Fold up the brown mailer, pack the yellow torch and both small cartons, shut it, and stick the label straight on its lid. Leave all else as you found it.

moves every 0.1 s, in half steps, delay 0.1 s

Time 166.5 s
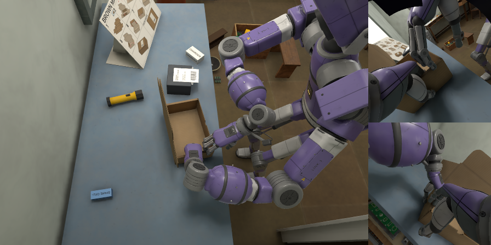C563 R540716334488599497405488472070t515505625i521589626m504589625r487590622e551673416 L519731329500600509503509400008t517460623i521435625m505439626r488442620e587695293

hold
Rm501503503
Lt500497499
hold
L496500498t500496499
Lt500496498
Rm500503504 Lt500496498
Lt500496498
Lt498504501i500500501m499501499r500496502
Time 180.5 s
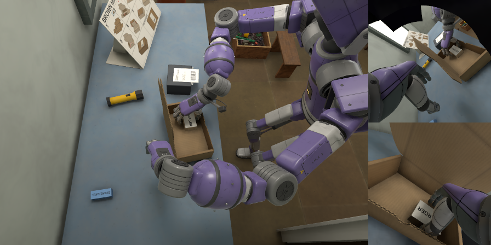C563 R512725372500600500403500477063t515508625i521586626m504586626r487586622e548669453 L486682308475597495520500402063t515492625i521414625m504414626r487413622e567663290

R492398523501480502500e497438539
R485434546499460503500
R478466566500444504500
R474486575500438507500
R475498572500436507500
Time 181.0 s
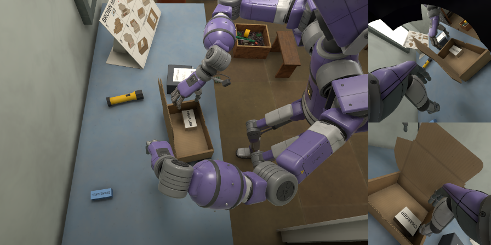C563 R509703382497600500415497447063t515508625i521586626m504586626r487586622e552656471 L486682309475597495520500402063t515492625i521414625m504414626r487413622e567663290

R474502571499436505500
R473500573500436507500
R473500573500438507500
R473500573500438507500
R473500573500436507500
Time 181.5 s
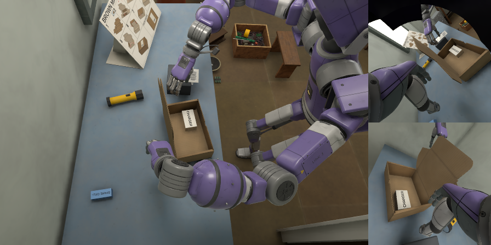C563 R503703401492600496456493411063t515508625i521586626m504586626r487586622e561655485 L487682309475597495520500402063t515492625i521414625m504414626r487413622e567663290

R475500572500434507500
R475500572500434507500
R475500572500434507500
R475500570501436509500e474496467
R483500554501450506500
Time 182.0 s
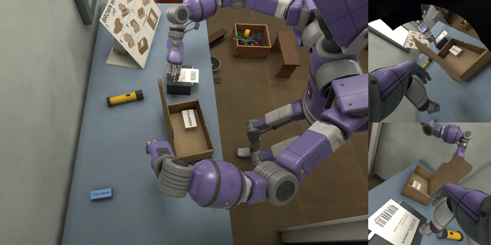C563 R497703418490599490506490401063t515508625i521586626m504586626r487586622e560658483 L487682309475597495520500402063t515492625i521414625m504414626r487413622e567663290

R490500527502474503500
hold
hold
hold
R500500500500500500500 B503501500
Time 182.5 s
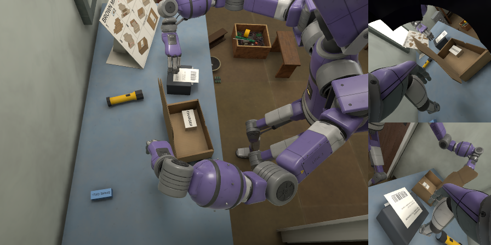C563 R494703425489599488528491405063t515508625i521586626m504586626r487586622e557657479 L487682308475597495520500402063t515492625i521414625m504414626r487413622e567663290

B513503500
B526506500
B540509500
B552511501
B560512501
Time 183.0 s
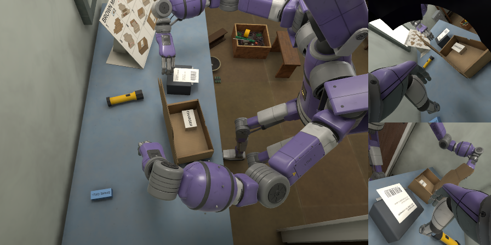C563 R483703422489599488528491405063t515508625i521586626m504586626r487586622e542657475 L475682305474596495520500402063t515492625i521414625m504414626r487413622e552663286

B563513501
B563514500
B559513500
B552512500
B543509500
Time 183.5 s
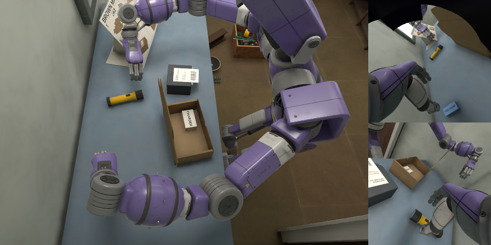C563 R454703414489599488529491405063t515508625i521586626m504586626r487586622e517657468 L446682298475597495520500402063t515492625i521414625m504414626r487413622e527663280

B529506500
B514503500
hold
hold
hold
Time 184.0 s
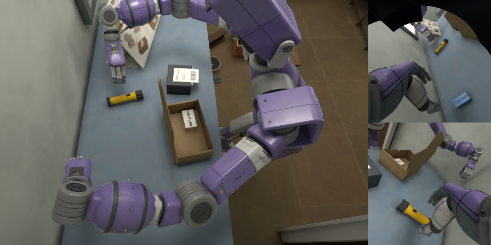C563 R441703411489599488529491405063t515508625i521586626m504586626r487586622e503657465 L433682294475597495520500402063t515492625i521414625m504414626r487413622e514663276

hold
hold
hold
hold
R502514480 L500538500
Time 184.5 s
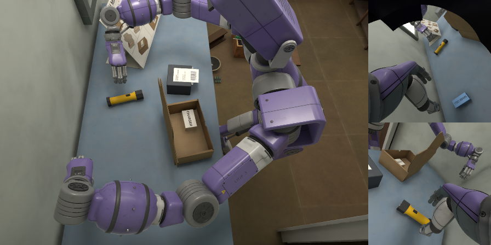C563 R441703411489599488529491405063t515508625i521586626m504586626r487586622e504657465 L434682294475597495520500402063t515492625i521414625m504414626r487413622e514663276

R505528460 L497576499500502500500
R508538447 L498600497
R506534450 L498594497500504500500
R505522469 L499596498
L497588499
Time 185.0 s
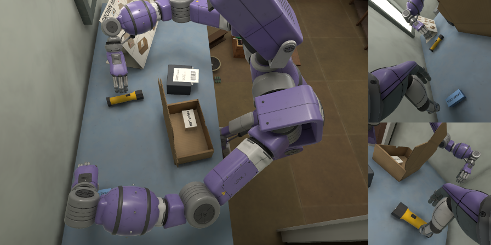C563 R442710402489599488529491405063t515508625i521586626m504586626r487586622e502661462 L433699294475597495518500402063t515492625i521414625m504414626r487413622e516670277

R500500500 L499556498500502500500
hold
L500500500
hold
hold
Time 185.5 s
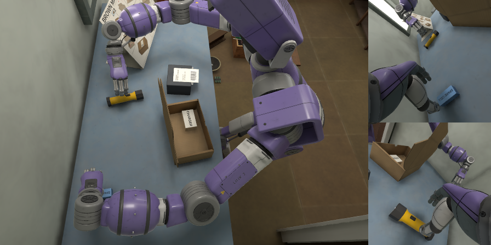C563 R442710400489599488529491405063t515508625i521586626m504586626r487586622e502662461 L433711294475597495517500401063t515492625i521414625m504414626r487413622e517675278

hold
R500518500t500504500i500497500m500495500r500495500 L500516500t500494500i500505500m500505500r500505500
R500534500 L500534500
R500542500t500504500i500497500m500495500r500495500 L500544500t500494500i500505500m500505500r500505500
R499538498t499504500i500496500m500495500r500495500 L500540500t500496500i500505500m500505500r500505500
R500538500t499504500i500496500m500495500r500495500 L499538498t500496500i500505500m500506500r500505500
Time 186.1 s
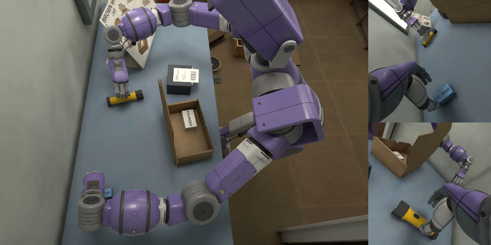C563 R442717401489599488529491405055t516512625i521583626m504581626r487581622e502664460 L433718294475597495517500401052t515486625i521420625m504420626r487419622e517677279

R500536500t500504500i500496500m500494500r500495500e500510496 L502536499i500505500m500506500r500505500
R500534500t500504500i500495500m500494500r500495500e500508496 L502534499t500496500i500505500m500506500r500505500
R500532500t500504500i500495500m500494500r500494500 L500532500t500496500i500505500m500506500r500506500
R500532500t500504500i500494500m500494500r500494500 L498530501t500496500i500505500m500506500r500506500
R500530500t500504500i500494500m500494500r500494500 L500530500t500495500i500505500m500506500r500506500
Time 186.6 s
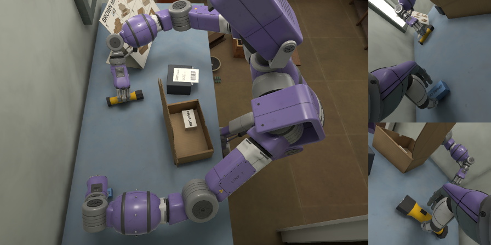C563 R442726400489599488529491405041t515518625i521575626m504571626r487572622e502668459 L433727294475597495517500401037t515481625i521428625m504429626r488427622e518680281

R500524500t500505500i500493500m500494500r500494500 L500524500t500495500i500505500m500506500r500506500
R500516500t500505500i500493500m500494500r500494500 L500516500t500495500i500505500m500506500r500506500
R500514500t500505500i500493500m500499500r500494500 L500514500t500498500i500505500m500500499r500506500
R500514500t500501500i500493500r500494500 L500514500t500500499i500505500r500506500
Rt500503499i500498499m500498499r500499500 Lt500495499i500501500m500503499r500505500
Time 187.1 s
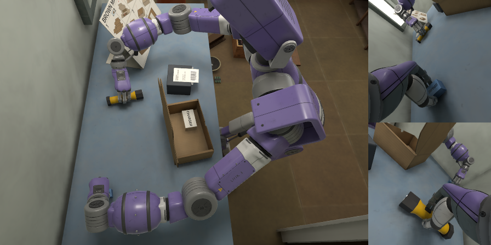C563 R442730400489599487529491405029t515522625i521566626m504566626r487563622e502670457 L433732294475597495517500401028t515477625i521434626m504434625r487436622e517681282

Rt501512497i500495498m500495498r501498499 Lt501489498i500503499m500505500r500502499
Rt502520495i500492497m500494498r501496499 Lt501484497i499505498m500506499r500503499
Rt502524494i500489497m501493498r501496499 Lt501484497i499506498
R500498500r500497499 L500498500
R500478500t501522494r500497499 L500480500i500506498
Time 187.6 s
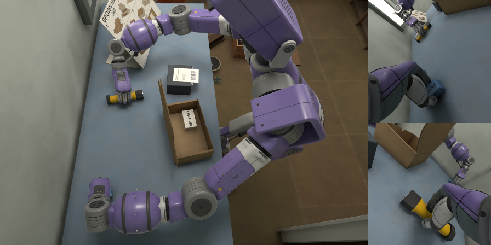C563 R442731400489599488529491405026t516523624i521564625m504564625r488562622e502671457 L433733294475597495517500401026t515476625i521435625m503436626r487438622e517682283

R500452500 L500456500m501505498
R499420505500504500500t500521494 L499426498501496502500i500507498
R500402516500508500500e506450534 L499410498500488500500e507474473
R496404541500518500500 L497418499500478500500e514478471
R497418566500528500500 L495438499500468500500t498486496r501503499
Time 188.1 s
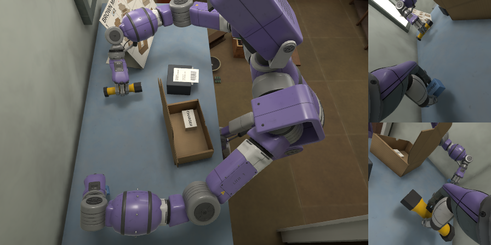C563 R442715403489599488525491404026t517524624i521565626m504564626r487562622e503665461 L433717293475597494522500402025t516476625i521435625m504436625r487438622e519678279

R495436584500536500500 L495460499502464499500
R497448578500534500500 L495468499501464502500
R497468550500524500500 L494474497501464502500
R498488517t499521494i499488496 L494478497500464500500
L494478497500462500500
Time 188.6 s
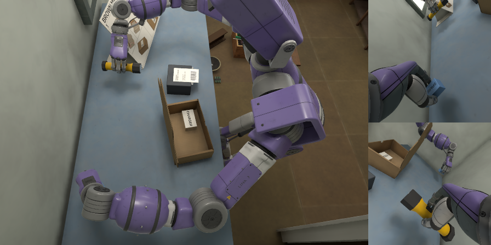C563 R442702419486599492500491400026t517524624i521565626m504564626r487562622e512657476 L431707293477597487552500414025t516476624i521435625m504436625r488438622e523677274

R500500500 L494480497500464500500
L495480499500464500500
L495480499500466500500
L496486498500476500500
hold
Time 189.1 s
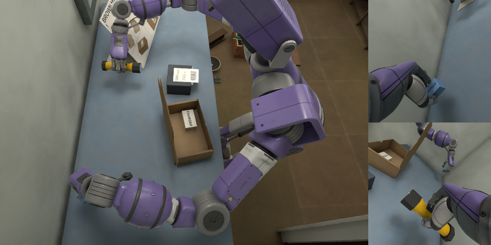C563 R441702419486599492500492400026t516524624i521565625m504564626r487562622e512657476 L430702292483597480576500435025t516476624i521435625m504436625r488438622e524677273

hold
hold
Rt498521494r501496499
hold
L503500501t497486497
hold
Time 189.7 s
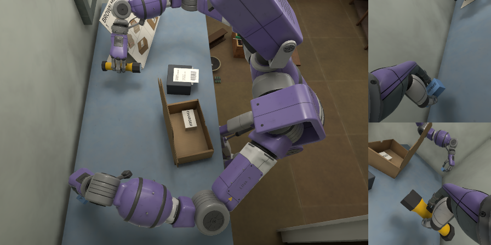C563 R441702419486599492500492400026t516524624i521564625m504564626r488563622e512657476 L430702292483597480577500436025t516476624i521435625m504436625r488438622e524677273

hold
hold
B497499501
B488495505
B475490510
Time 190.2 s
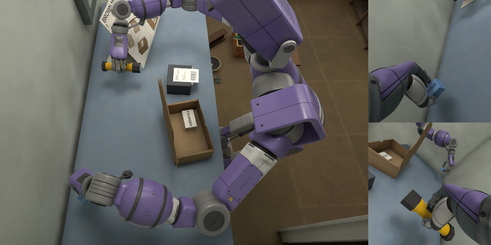C563 R442702419486599492500492400026t516524624i521564625m504564626r488563622e512657476 L431702292484597480577500436026t515476625i521435625m504436625r488438622e524677272

B463485516
Li500505499m500505498 B452481520
B445478523
B440476525
B440475526
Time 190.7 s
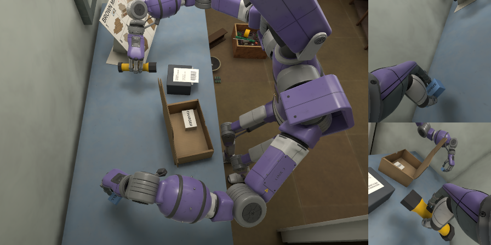C563 R464702420487599491508492401026t516524624i521564625m504564626r488563622e530657482 L463702292485597479581500442026t515476625i521435625m504436625r488438622e558677280

B442476525
Ri500489497m500493497r500495498 B447478523
B455481519
B466486514
B478491509
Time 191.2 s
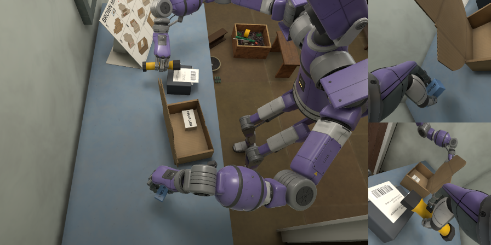C563 R485702423487599490515492401026t516524624i521564626m504564625r487562622e545657488 L493702295486597478585500448026t515476625i521435625m504436625r488438622e586677289

B490496505
hold
hold
hold
hold
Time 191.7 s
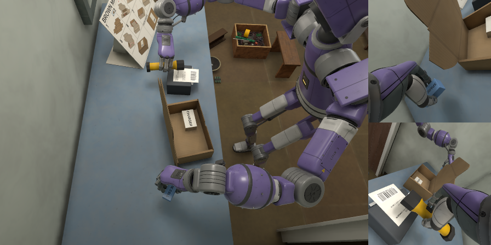C563 R487702423488599490516492402026t516524624i521564626m504564625r487562622e549657490 L497702295487597478586500449026t515476625i521435625m504436625r488438622e593677291

hold
hold
hold
L545494502500486500500
L590488504500474500500
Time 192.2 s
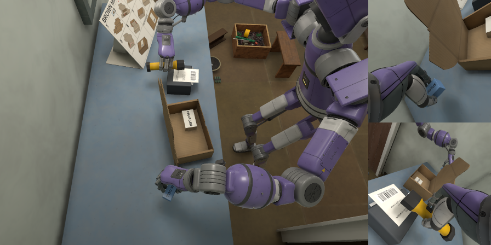C563 R488702423487599490516492402026t516524624i521564626m504564625r487562622e548657490 L497702295487597478586500449026t515476625i521435625m504436625r488438622e593677291

L617486506500466500500
L611488512500464500500
L596494530500462500500
L577500550502462499500
L547508577501462497500
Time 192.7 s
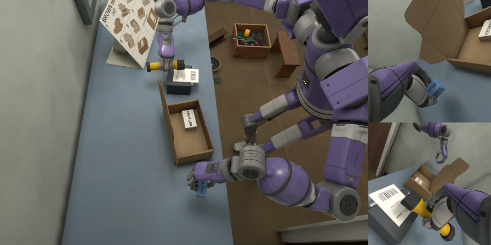C563 R488702423487599490516492402026t516524624i521564626m504564625r487562622e549657490 L524699299493596474597501478026t515476625i521435625m504436625r488438622e615677282

L518514596501464497500
L491518609500466500500
L478520610500470500500
L469520610500474500500
L464520606500476500500
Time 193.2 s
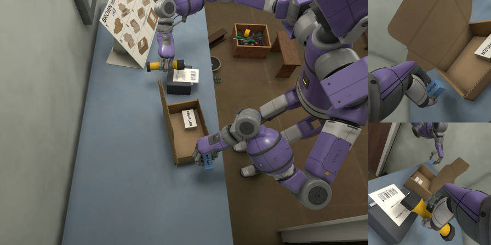C563 R488702423487599490516492402026t516524624i521564626m504564625r487562622e549657490 L525704326502597474600500509026t515476625i521435625m504436625r488438622e599689295

L462522607500476500500
L466520598500478500500
L480512562
L493504525500496500500
hold
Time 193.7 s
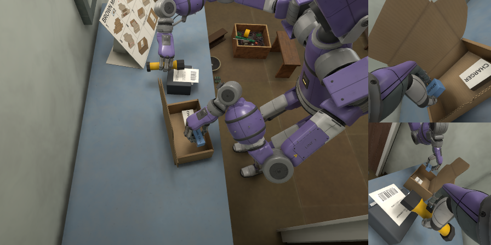C563 R488702423487599490516492402026t516524624i521564626m504564625r487562622e549657490 L519708346506597475597500524026t515476625i521435625m504436625r488438622e584694312

hold
L500500500
hold
hold
L497500499
hold
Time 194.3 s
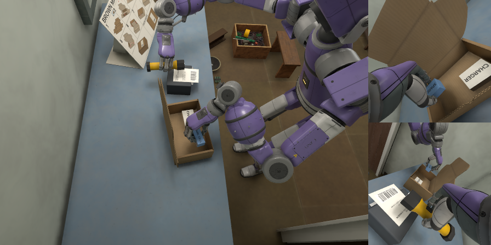C563 R488702423487599490516492402026t516524624i521564626m504564625r487562622e549657490 L519708346506597475597500524026t515476625i521435625m504436625r488438622e584694312

Rt497521495i499490497
hold
hold
L500532500
L500562500e525518495
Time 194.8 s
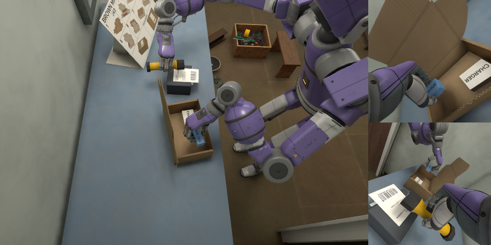C563 R488702423487599490516492402026t515523625i521564625m504564625r487562622e549657490 L519708346506597475597500524026t515476625i521435625m504436625r488438622e584694312

L502578499e531522494
L501572497t499486497i501505499m500506497
L500568500
L500560500
L500544500
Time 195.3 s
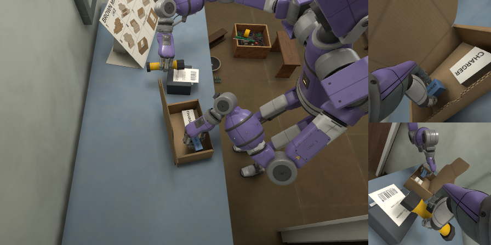C563 R488702423487599490516492402026t515523625i521564625m504564625r487562622e549657490 L519725346506597475597500524026t515476625i522435625m503437625r488438622e590699312

L500528500
Rt499522494i500490497 L500514500
hold
hold
R516498479498516501500 Lt500493499i500502499m500503499r500502499
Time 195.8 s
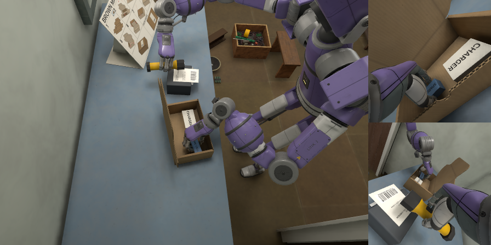C563 R488702423487599490516492402026t515523625i521564625m504564625r487562622e549657490 L519732346506597475597500524026t515476625i522435625m503437625r488438622e593701312

R533496458495530503500 Lt501500500i500501500m500501500r500501500
R545494446493538504500 L503500501t500501500i500499500m500499500r500499500
R543492447493538504500 L503492501t500501500i500498500m500498500r500498500
R543494447493538504500 L500458500t500502500i500497500m500497500r500497500
R542494446493538504500 L499418498t500502500i500497500m500497500r500497500
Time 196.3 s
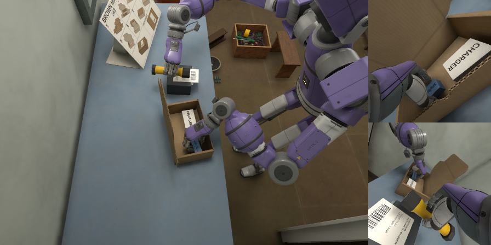C563 R495702414483598490493489401026t515523625i521564625m504564625r487562622e553657496 L519732346506597475597500524029t515478625i522434625m503435625r487437622e593701312

R542494446493538504500 L500396500t500507500i500491500m500490500r500489500e460464495
R538496446493538504500 L499394498502498499500t500511499i499487500m500485500r500486500e457460497
R534498443493538504500 L493392488508490502500t500513499i499485500m501483500r500482499e460462498
R529500442492538502500 L489396476517482506500t500508500r500487499e466464497
R524500442493538504500 L484408461526470508500t500503500e476458482
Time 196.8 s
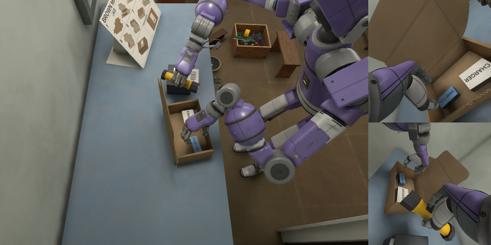C563 R505701399475597492461483409026t515523625i521564625m504564625r487562622e552657495 L518707345506597478596500526055t515489624i521419626m503419625r487421622e584693311

R520500442493538504500 L481418451534462511500e484450468
R518504439493538504500 L478424446537458511500i500499500e493450465
R513506439493538504500 L478432446538460513500e498460469
R510504437492538507500 L478440446538460513500e504462470
R507510436493538504500 L481452446537458511500e510464464
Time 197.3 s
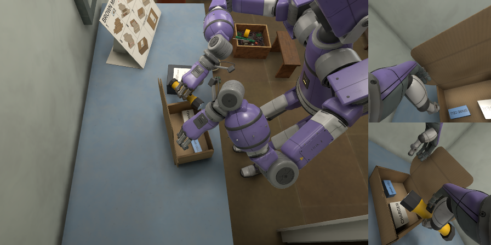C563 R509701384470595495435476428026t515523625i521564625m504564625r487562622e545665480 L513686334499600507584496555063t515492624i521414626m504414625r487413621e580681305

R502508436493538504500 L481458446538458513500e516464463
R501514437495538503500 L481468446538458513500e522470462
R500510436494538506500 L481474446538458513500e527472463
R500512433494538506500 L481482446538460513500e528476465
R500512436494536506500 L483486450538460513500e528484472
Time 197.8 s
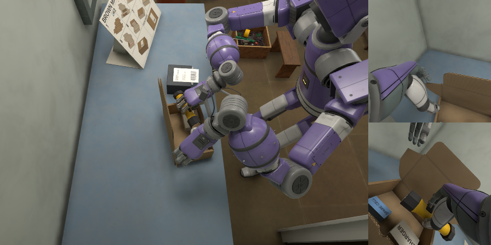C563 R510704366465594501414469459026t515523625i521564625m504564625r487562622e540675449 L506675321479590539557479579063t515492624i521414626m504414625r487413621e586672294

R499514438495534503500 L482490453535460512500e521496484
R499504462497522502500 L487492470523474508500
R501504486
hold
L501500502
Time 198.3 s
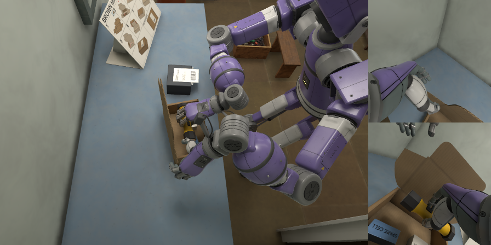C563 R509707356464593506409466478026t515523625i521564625m504564625r487562622e542677435 L502673313464578551540464584063t515492624i521414626m504414625r487413621e588671292

hold
hold
R500498500
L502500499
hold
hold
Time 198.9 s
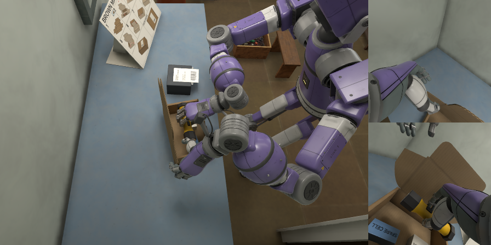C563 R509707356464593505409466477026t515523625i521564625m504564625r487562622e542677435 L503673313464579550540465584063t515492624i521414626m504414625r487413621e588671292

hold
R492530498
R484560496t500522494i500491497m500494498
R481576495e512526497
R481570495e511522496
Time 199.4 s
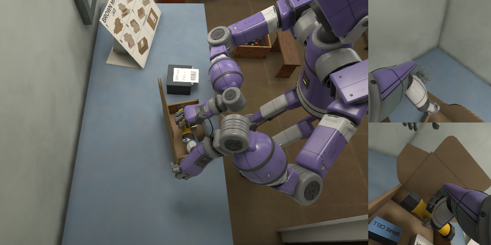C563 R508713356464593506409466477026t515523625i521564625m504564625r487562622e543679435 L503673313464579550540465584063t515492624i521414626m504414625r487413621e589671292

R485566495e511522496 L500498500
R489562497e513522495
R495544499e510516497
R498528501e506512499
R503512501e503506498
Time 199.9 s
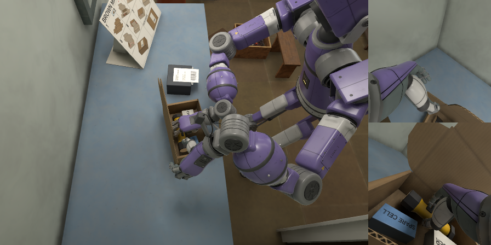C563 R504729355464593506409466477026t515523625i521564625m504564625r487562622e546685434 L503673313464579550541465584063t515492624i521414626m504414625r487413621e588671292

Re502502499
R500502500
hold
R500502500500502500500t500517496i499493499m500495499r501497499
Rt500506499i500498500m500498500r500499500
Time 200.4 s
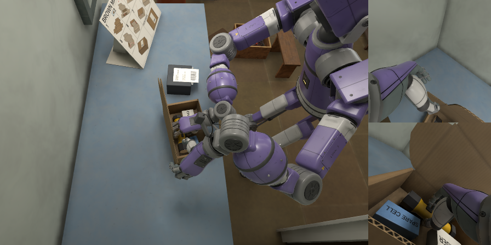C563 R504730355464593505409466477026t515523625i521564625m504564625r487562622e546685434 L503673313464579550541465584063t515492624i521414626m504414625r487413621e588671292

Rt500499500i500501500m500501500r500501500
Rt500498500
Rt500498500i500501499m500502499r500501500
Rt500498500i500502500m500502500r500502500
Rt500495500i500507500m500507500r500506500
Rt500494500i500510500m500510500r501510499
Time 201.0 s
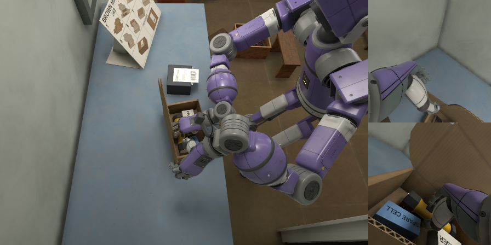C563 R504730355464593506409466478033t515520625i521567625m504567625r487566622e546686434 L503673313464579550541465584063t515492624i521414626m504414625r487413621e588671292

Rt500497500r500511500
hold
hold
Rt500500499
hold
R500498500
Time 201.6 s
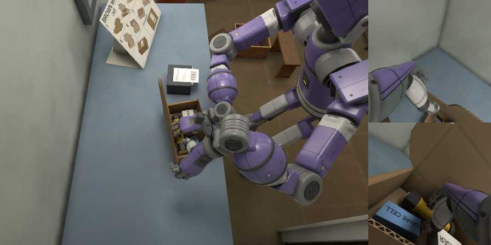C563 R504730355464593506409466478045t515517624i521577625m504577625r487577622e546686434 L503673313464579550541465584063t515492624i521414626m504414625r487413621e588671292

R500490500
R503454501
R506414503e478464506
R510390506497500499500e473454506
R509386511496504498500e476454507
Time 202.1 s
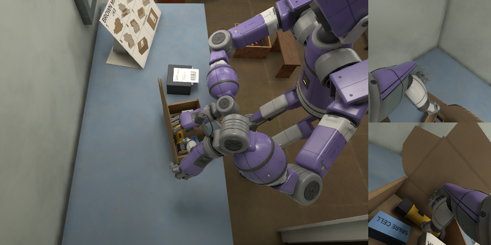C563 R505719356464593505409466478046t515517624i521577625m504577625r487577622e544682434 L503673313464579550541465584063t515492624i521414626m504414625r487413621e588671292

R505392529485514490500e483466519
R501400550474526483500e485478534
R498418568465534476500e492492546
R495430575463536475500e497502550
R485438573460538475500e500504548
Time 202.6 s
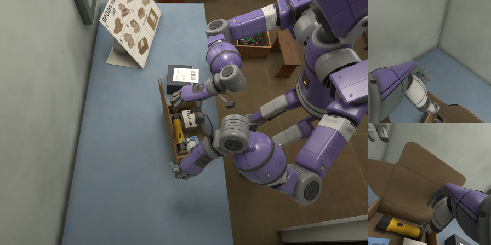C563 R507693366476597491403476502046t515517624i521577625m504577625r487578622e540675441 L503673313464579550541465584063t515492624i521414626m504414625r487413621e588672292

R476446571459540473500e501506546
R461450569459540473500
R450456566460538475500
R436462562460540475500e499486542
R428466560460540475500e495478540
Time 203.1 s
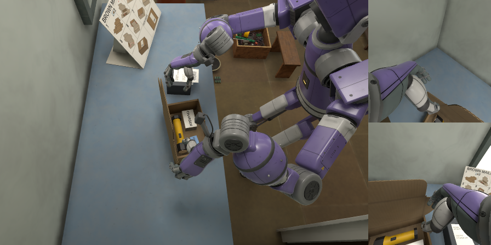C563 R497679384490590458410510542046t515517624i521577625m504577625r487578622e540675455 L503673313464579550541465584063t515492624i521414626m504414625r487413621e588671292

R423466558460538475500
R427472554463534475500
R451480535475524484500
hold
R499500498t500500501
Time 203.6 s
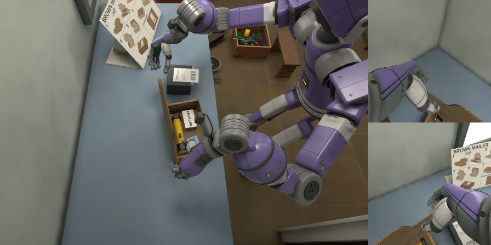C563 R483673395492578438425536556046t515517624i521577625m504577625r487578622e540673459 L503673313464579550541465584063t515492624i521414626m504414625r487413621e588671292

hold
R500504496t500497500i500503500m500503500r500503500 L499504503t500499500r500502500
R497522483t500493500i500508500m500507500r500507500 L489522513t500494500i500502500m500501500
R497542467i500507500 L480542525t500499500
R497554458 L475554533i500501500
